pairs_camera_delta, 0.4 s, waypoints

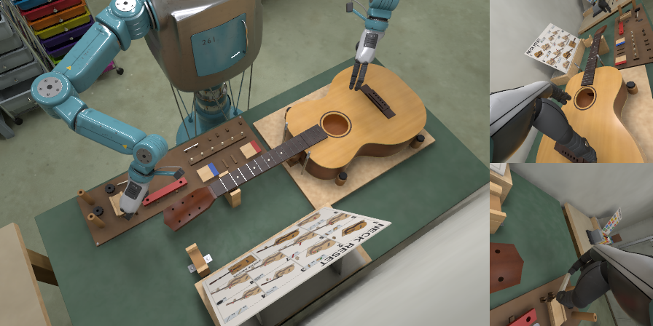R -310 125 1001, -23 34 91, -46 79 -40, 26, tips 15 18 124, 15 74 126, 6 45 64. L 349 -287 1107, 0 44 90, 23 -87 43, 96, tips 15 12 123, 21 -106 124, 4 -106 125. Base. Camera 1089, 0 -45 -89

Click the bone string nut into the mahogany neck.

R: position x=+98 y=-28 z=+4 rotation rx=+0.3 ry=-12.6 rz=-23.7 grip=-14 thumb thumb_x=+0 thumb_y=+5 thumb_z=-1 index index_x=+0 index_y=-6 index_z=-1 middle middle_x=+0 middle_y=+0 middle_z=+1 | L: position x=+0 y=+0 z=+0 | base forward=+0 left=+0 turn_left=+0.0
